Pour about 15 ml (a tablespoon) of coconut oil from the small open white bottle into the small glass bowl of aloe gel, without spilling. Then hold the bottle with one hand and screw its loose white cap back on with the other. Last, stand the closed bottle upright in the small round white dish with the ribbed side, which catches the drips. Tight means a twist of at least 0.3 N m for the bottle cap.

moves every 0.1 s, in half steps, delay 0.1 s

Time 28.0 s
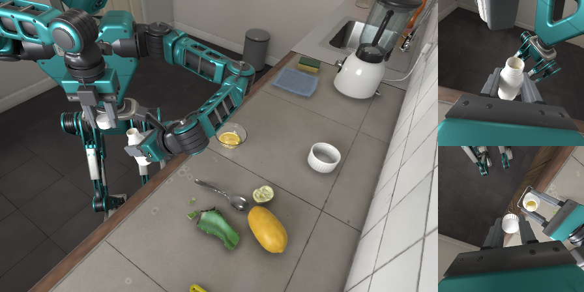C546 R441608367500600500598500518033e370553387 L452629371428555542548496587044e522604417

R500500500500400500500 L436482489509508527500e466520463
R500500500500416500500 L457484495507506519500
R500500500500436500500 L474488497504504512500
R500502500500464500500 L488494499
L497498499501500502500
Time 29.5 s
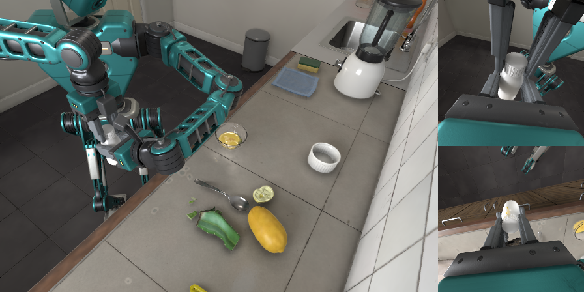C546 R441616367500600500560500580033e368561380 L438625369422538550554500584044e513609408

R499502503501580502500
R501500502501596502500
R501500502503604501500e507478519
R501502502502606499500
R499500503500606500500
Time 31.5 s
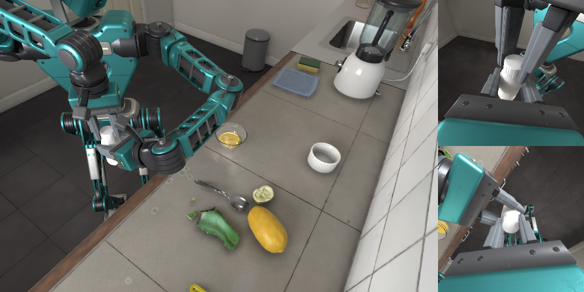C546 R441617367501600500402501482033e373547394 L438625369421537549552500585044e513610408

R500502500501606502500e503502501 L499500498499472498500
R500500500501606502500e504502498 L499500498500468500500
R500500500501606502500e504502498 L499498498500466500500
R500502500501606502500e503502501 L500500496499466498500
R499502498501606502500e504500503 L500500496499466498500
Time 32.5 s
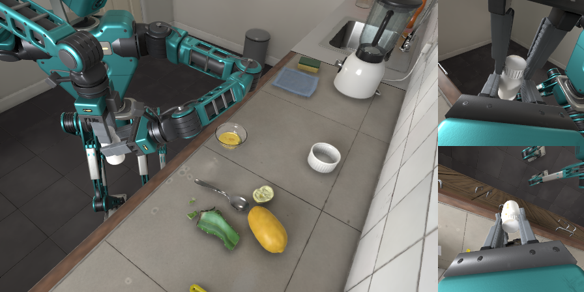C546 R441617367500600500504500600033e376545398 L438625367407537495495500600044e529609430

L502498495500482500500
L503498496
R499500498
hold
hold
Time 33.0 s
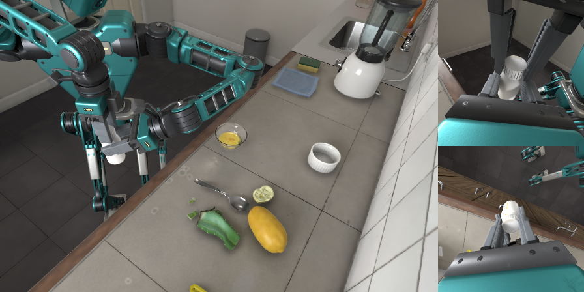C546 R441617368500600500504500600033e376545398 L438625367408538490489500599044e530608433

hold
hold
hold
hold
hold
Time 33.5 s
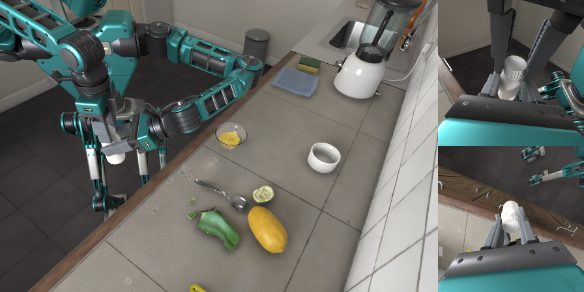C546 R441617368500600500504500600033e376545398 L438625367408538490489500599044e530608433

R499500498500508500513
hold
hold
R500500500 L500500500500498500500
R500500500500502500524
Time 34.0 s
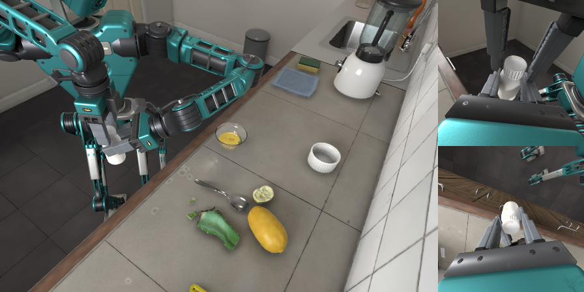C546 R441617367500600500507500600046e376545398 L438625367408537486485500599044e531608435

R498492501
R496480502 L503502501500500500500
R487468504 L517502503500496500500
R473460509 L535500503500490500500
R460460513 L561500505500480500500
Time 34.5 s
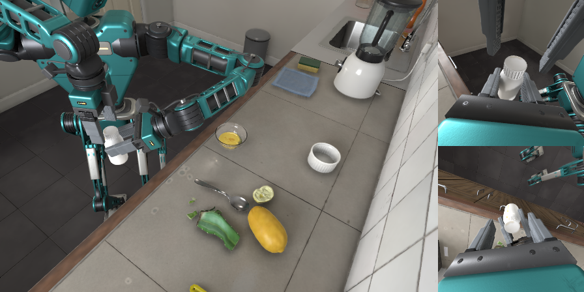C546 R439612368500600500507500600070e374543399 L441625367409537484483500599044e531608436

R454464516 L587502508500474500500
R462474514 L601502510500470500500
R473486509 L607502509500468500500
R487494504 L609502508500468500500
L608502511500468500500
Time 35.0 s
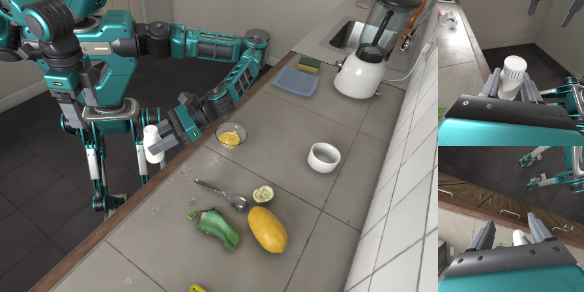C546 R429605371500600500507500600070e364537403 L466626369416537460457500590044e536604458

R500500500 L608502511500468500500
L610502510500468500500
L612502509500466500500e489482564
L610502510500466500500e487488554
L611502512500468500500e487490545
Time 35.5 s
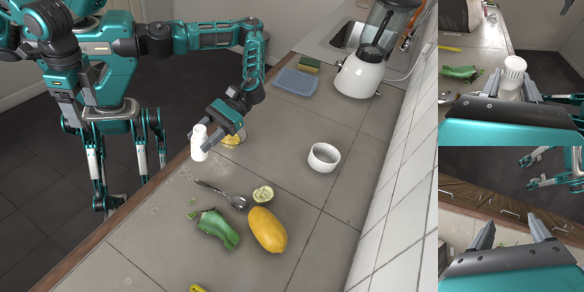C546 R429605371500600500507500600070e364537403 L497626372433537436431500572044e534597479

L611504512500468500500
L611504512500468500500
L612502513500466500500
L612502513500466500500
L614502512500466500500
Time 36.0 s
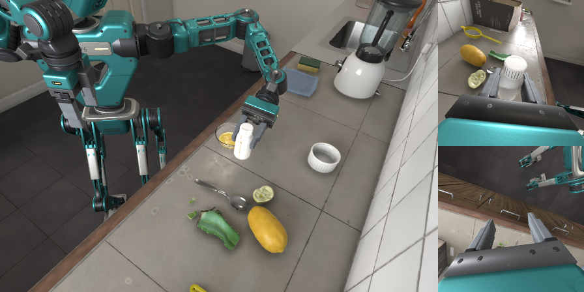C546 R429605371500600500507500600070e364537403 L528627376456537418412500547044e530594489

L614502512500468500500
L613502515502468499500
L613502515502466499500
L613502515500466500500
L613502515500466500500
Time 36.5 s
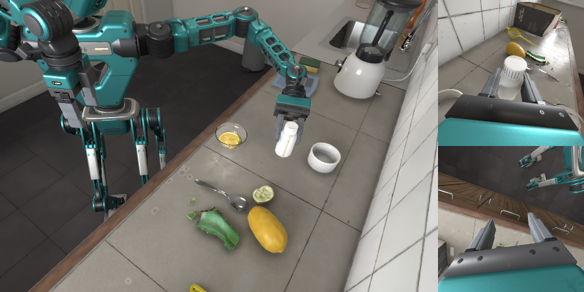C546 R429605371500600500507500600070e364537403 L560627380484538409402500517044e530593491

L613502515500466500500
L608502515500468500500
L599502515500472500500
L575500512500478500500
L548500507499484498500
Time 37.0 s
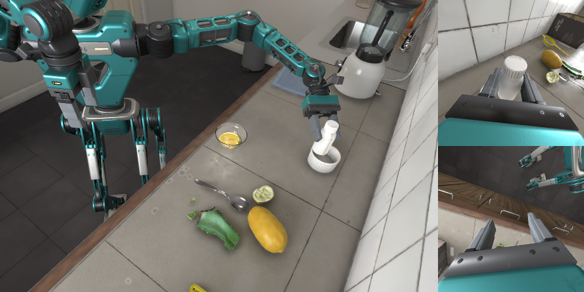C546 R429605371500600500507500600070e364537403 L589628384510538408401499489044e532594486

L522500504
L504500500500498500500
hold
hold
hold
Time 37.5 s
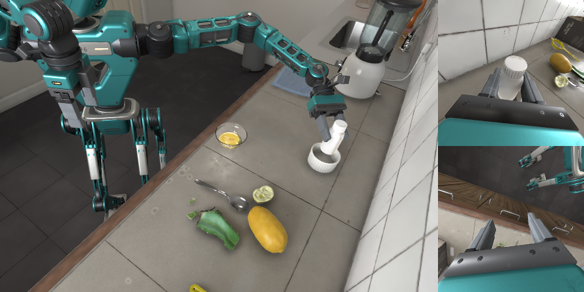C546 R429605371500600500507500600070e364537403 L593628384515537409401500483044e532595484

hold
hold
hold
hold
hold
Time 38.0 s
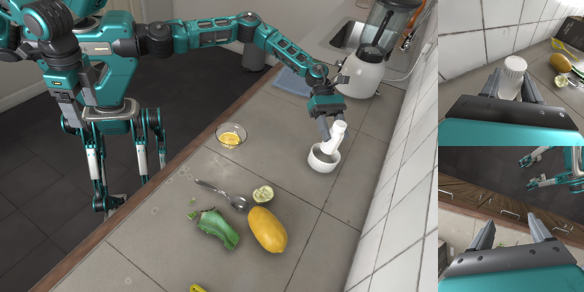C546 R429605371500600500507500600070e364537403 L593628384515537409401500484044e532595484

hold
hold
hold
hold
hold
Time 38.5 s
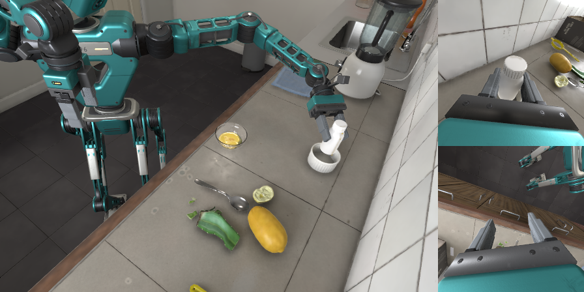C546 R429605371500600500507500600070e364537403 L593628384515537409401500484044e532595484

hold
hold
L501510502
L501522502
L500534500
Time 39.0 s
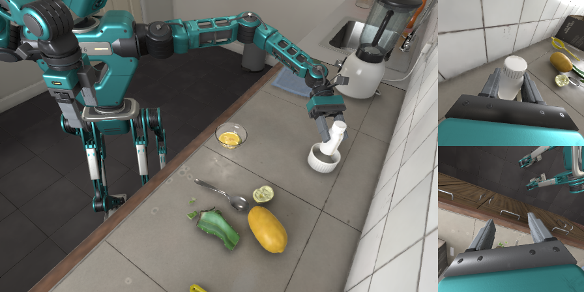C546 R429605371500600500507500600070e364537403 L593630385515537409401500484044e532595484

L500544500
L500544500
L500538500
L500524500
L500512500
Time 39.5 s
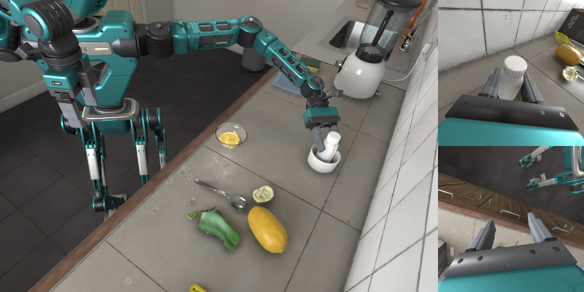C546 R429605371500600500507500600070e364537403 L593640384515537408401500484044e533598482

hold
hold
hold
hold
hold
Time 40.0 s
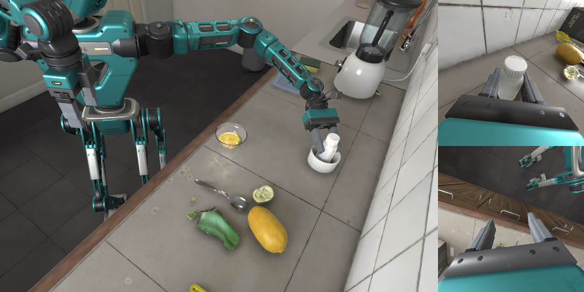C546 R429605371500600500507500600070e364537403 L593641384515537408401500484044e533598482

hold
hold
L500502500500500500516
hold
hold
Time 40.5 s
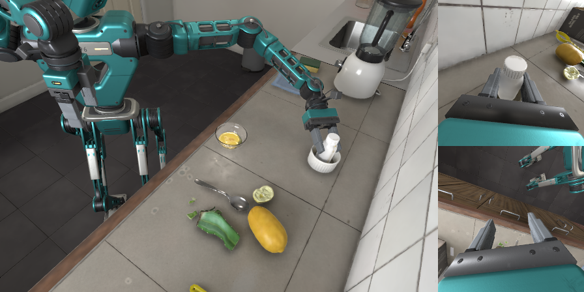C546 R429605371500600500507500600070e364537403 L593641385515537408401500484048e533598482

hold
hold
hold
L499498503500500500515
L500492509
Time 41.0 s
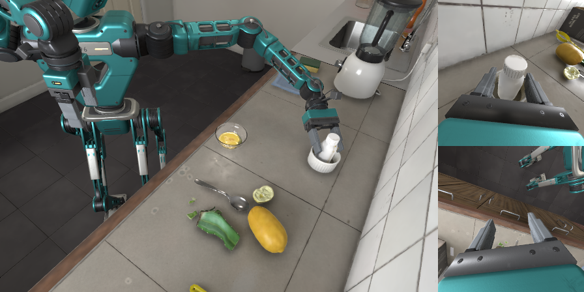C546 R429605371500600500507500600070e364537403 L593641384515537408401500484064e533598482

L497484517
L494474528e489492532
L492464538e483488542
L494450546e480484546
L492440547e479478544
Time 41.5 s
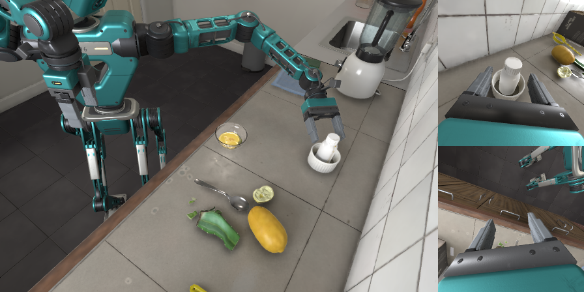C546 R429605371500600500507500600070e364537403 L592634392515537409401500483075e531596488

L492438542e480472537
L495444534e481474530
L496458522
L498474514
hold
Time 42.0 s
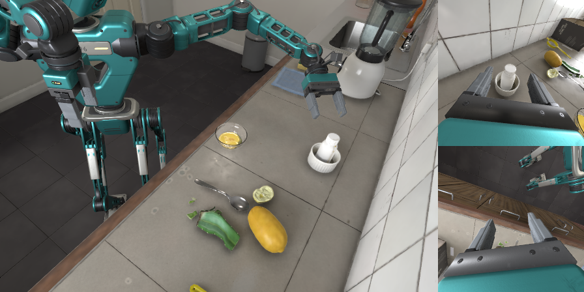C546 R429605372500600500507500600070e364537403 L590620401515538409401500483075e526590498

L501498502
L500500500
hold
hold
hold
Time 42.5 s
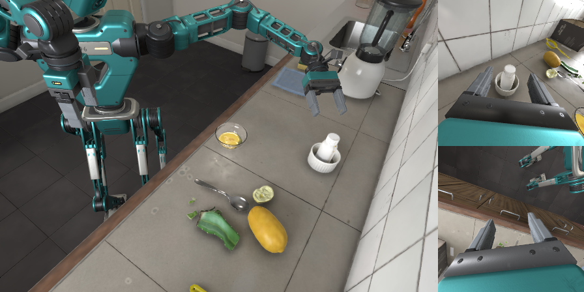C546 R429605371500600500507500600070e364537403 L590619402515537409401500484075e525589498

hold
hold
hold
hold
hold
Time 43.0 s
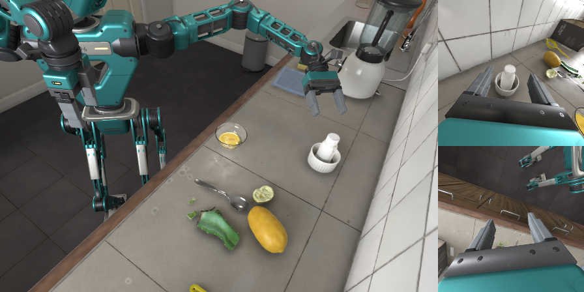C546 R429605371500600500507500600070e364537403 L590619402515537409401500484075e525589498

hold
hold
hold
hold
hold
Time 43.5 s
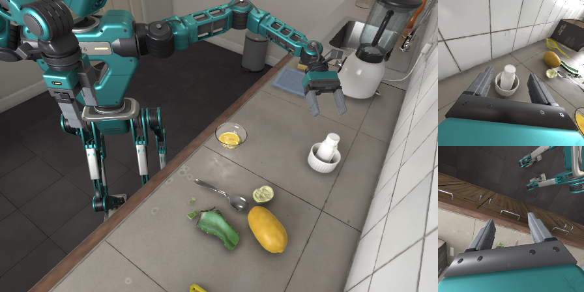C546 R429605371500600500507500600070e364537403 L590619402515537409401500484075e526589498

done
